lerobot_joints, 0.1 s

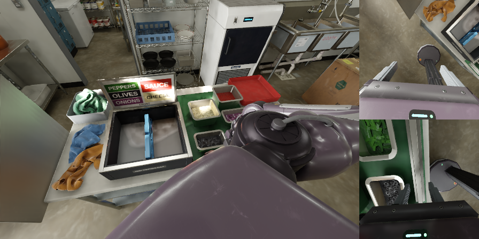R joints 82 132 -123 131 -56 -20 27, 124 -436 103, 0 0 -100, -81 59 0, 47. L joints 0 147 32 114 -81 62 137, 365 251 535, 0 0 -100, 0 -100 0, 110. Torso joints 926. Base. Head -47 52. Camera 104 -56 730, 42 -45 -78, -73 -68 0
{"right_j1.pos": 82.2, "right_j2.pos": 132.2, "right_j3.pos": -122.9, "right_j4.pos": 130.9, "right_j5.pos": -55.7, "right_j6.pos": -19.8, "right_j7.pos": 27.3, "right_grip.pos": 43, "left_j1.pos": -0.2, "left_j2.pos": 146.7, "left_j3.pos": 32.3, "left_j4.pos": 113.9, "left_j5.pos": -81.1, "left_j6.pos": 61.9, "left_j7.pos": 137.1, "left_grip.pos": 100, "t1.pos": 925.5, "forward.pos": 0.0, "left.pos": 0.0, "turn_left.pos": 0.0, "pan.pos": -46.9, "tilt.pos": 51.6}

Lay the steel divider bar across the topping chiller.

{"right_j1.pos": 80.4, "right_j2.pos": 132.5, "right_j3.pos": -125.3, "right_j4.pos": 125.4, "right_j5.pos": -50.2, "right_j6.pos": -17.2, "right_j7.pos": 20.8, "right_grip.pos": 43, "left_j1.pos": -0.2, "left_j2.pos": 146.7, "left_j3.pos": 32.3, "left_j4.pos": 113.9, "left_j5.pos": -81.1, "left_j6.pos": 62.0, "left_j7.pos": 137.1, "left_grip.pos": 100, "t1.pos": 925.5, "forward.pos": -0.1, "left.pos": -0.2, "turn_left.pos": 0.0, "pan.pos": -46.9, "tilt.pos": 51.6}
